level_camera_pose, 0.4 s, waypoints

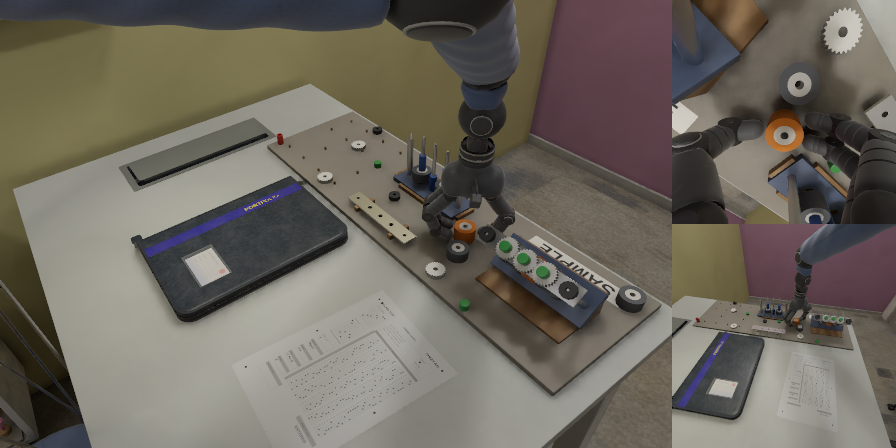R 209 683 749, -1 100 0, -98 -1 21, 46, tips 0 -35 159, 15 33 160, -15 34 160. Base. Camera 705, -4 65 76, 100 7 0
R552671437499600500402499521046t500500500i500500500m500500500 B500500500

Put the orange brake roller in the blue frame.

R552671437499600500402499521031t500508500i500491500m500491500
